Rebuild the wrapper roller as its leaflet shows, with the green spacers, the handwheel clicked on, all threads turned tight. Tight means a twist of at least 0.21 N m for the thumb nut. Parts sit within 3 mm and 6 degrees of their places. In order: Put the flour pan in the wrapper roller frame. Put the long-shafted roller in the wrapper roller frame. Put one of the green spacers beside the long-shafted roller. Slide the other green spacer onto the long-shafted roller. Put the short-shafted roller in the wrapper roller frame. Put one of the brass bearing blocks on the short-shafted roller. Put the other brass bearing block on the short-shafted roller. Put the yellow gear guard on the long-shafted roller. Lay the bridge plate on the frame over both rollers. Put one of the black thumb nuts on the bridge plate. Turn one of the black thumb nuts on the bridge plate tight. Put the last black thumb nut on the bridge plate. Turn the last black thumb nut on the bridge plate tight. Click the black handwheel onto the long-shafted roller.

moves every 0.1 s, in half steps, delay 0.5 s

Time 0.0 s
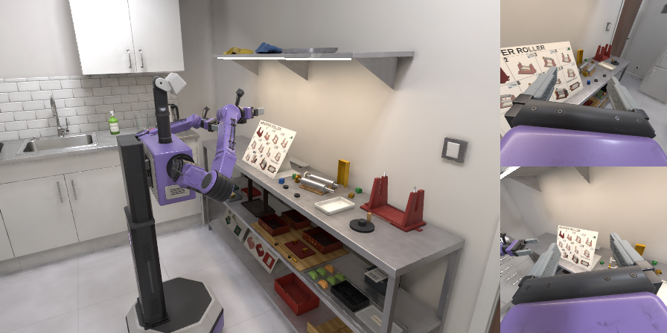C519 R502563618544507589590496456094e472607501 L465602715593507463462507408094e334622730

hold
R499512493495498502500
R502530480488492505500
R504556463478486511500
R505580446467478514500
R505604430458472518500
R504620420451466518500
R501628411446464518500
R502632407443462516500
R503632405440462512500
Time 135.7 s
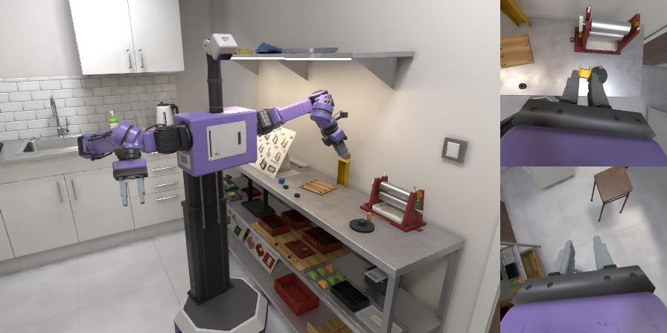C519 R414606465517582445404500471037e345584550 L599603568551584519536500407021e583557640

L616558550497492500500
L591560539
L557558526498496499500
L529554512
L512536505
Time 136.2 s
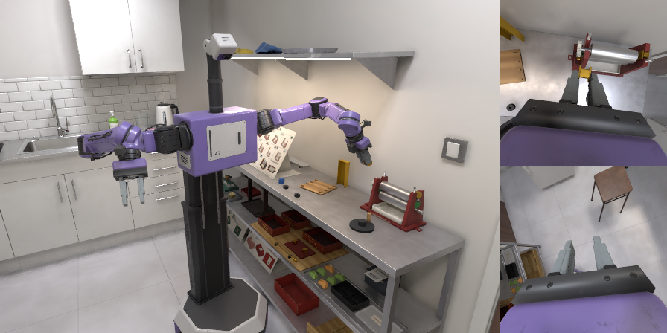C519 R414606465517582445404500471037e345584550 L627615579547586522542500409021e584566649

L503520500
hold
hold
hold
hold
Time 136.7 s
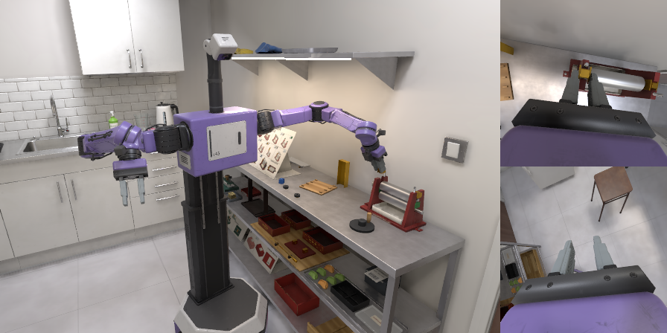C519 R414606465517582445404500471037e345584550 L644627586545586523546499411021e585571650

hold
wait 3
L498500496
L497504492
L497508492
L497512495
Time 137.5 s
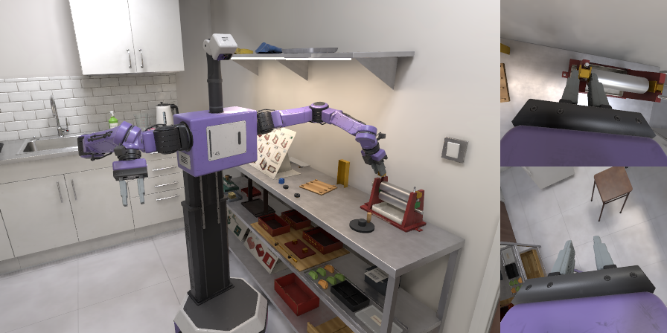C519 R414606465517582445404500471037e345584550 L644629586546586523546499411021e585572649

L498514499
L500514500
hold
L499512502
hold
hold
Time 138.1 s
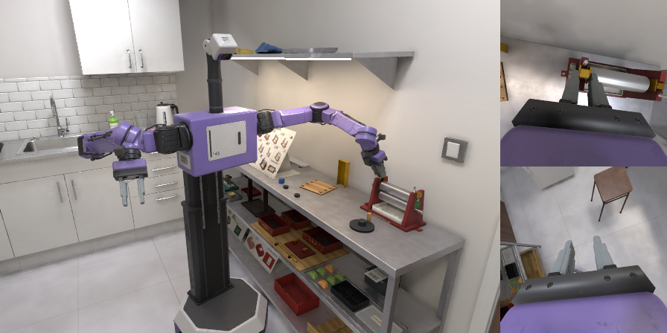C519 R414606465517582445404500471037e345584550 L644631585546586523546499411021e585572648

hold
L500504500
L500498500
L500492500
L502488501
L500486500
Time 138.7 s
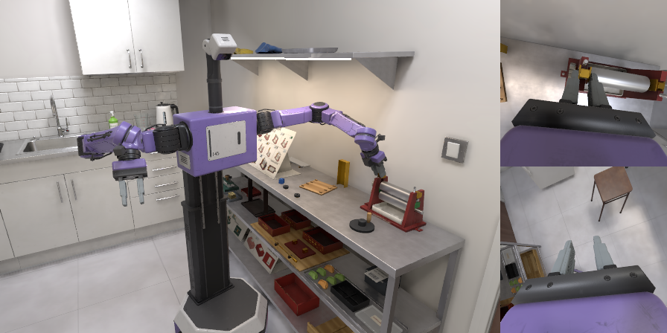C519 R413606466517582445404500471037e345584550 L643631585547585523546499411021e585572648

L499490502
hold
hold
hold
hold
hold
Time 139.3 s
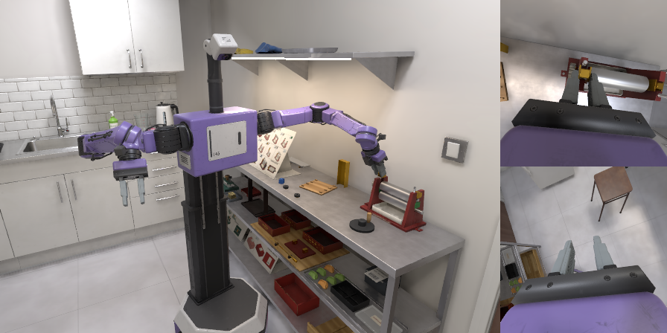C519 R414606465517582445404500471037e345584550 L644630585546586523546499411021e585571649

L499502502
L499504502
L499508502
L500512500
L500514500
L500516500
hold
